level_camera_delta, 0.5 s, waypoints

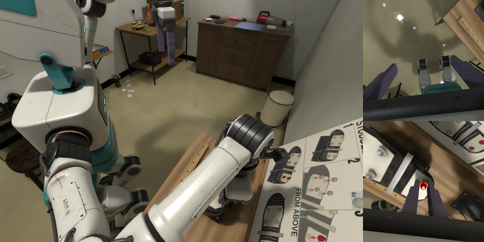R 115 475 187, -1 100 0, -11 0 -99, 18. L -64 273 677, 0 100 0, 36 0 -93, 128. Base. Camera 660, 0 70 72, 100 0 0

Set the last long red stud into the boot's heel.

R500514500500500500492 B500500500
